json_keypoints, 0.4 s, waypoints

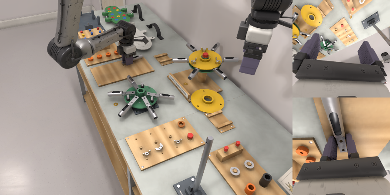R -34 -5 23, 0 0 -100, 97 -24 0, 26. L 579 -120 375, 0 0 -100, 36 -93 0, 94. Base. Camera 755 -727 756, -49 54 -68, 74 68 0
{"right": {"points": [-34.9, -5.7, 143.3, -56.6, 0.2, 23.2, -12.2, -11.0, 23.4]}, "left": {"points": [579.0, -119.7, 494.7, 599.3, -173.3, 374.9, 558.8, -66.9, 374.5]}, "base": [0.0, 0.0, 0.000]}

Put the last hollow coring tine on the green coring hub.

{"right": {"points": [-34.8, -4.6, 144.3, -43.4, -2.5, 24.2, -24.0, -7.3, 24.4]}, "left": {"points": [579.3, -119.2, 495.2, 599.3, -173.4, 375.5, 559.5, -66.7, 374.8]}, "base": [-0.4, 0.2, 0.000]}
